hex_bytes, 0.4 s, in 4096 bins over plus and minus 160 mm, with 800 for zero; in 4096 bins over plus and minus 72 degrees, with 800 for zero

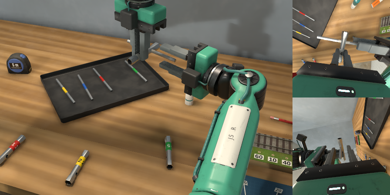R 45 397 683, -76 -2 65, -2 100 1, 36. L -15 387 684, -1 100 0, 76 1 -65, 14. Camera 624, 0 60 80, 100 0 0

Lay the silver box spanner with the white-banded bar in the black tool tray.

8027F9763800800800ABF800801800800800800FFF
